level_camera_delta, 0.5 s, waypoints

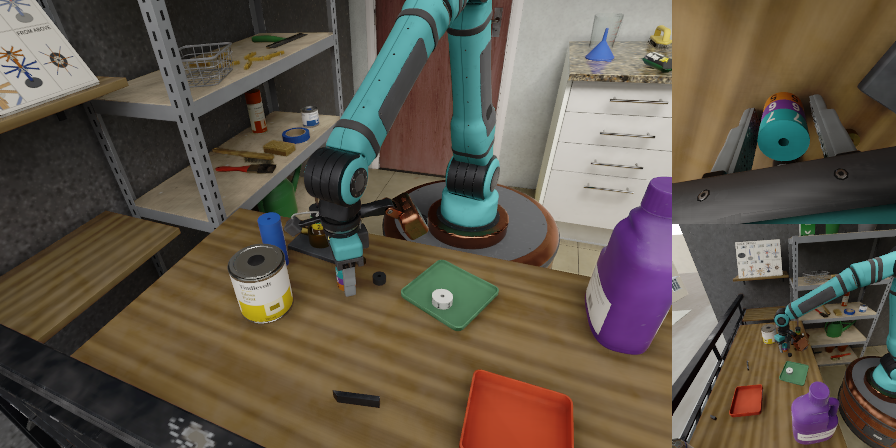R -25 529 577, 0 100 0, -22 0 98, 48. Camera 542, -5 57 82, 100 9 0

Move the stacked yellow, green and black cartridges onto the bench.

R491337527499500505500
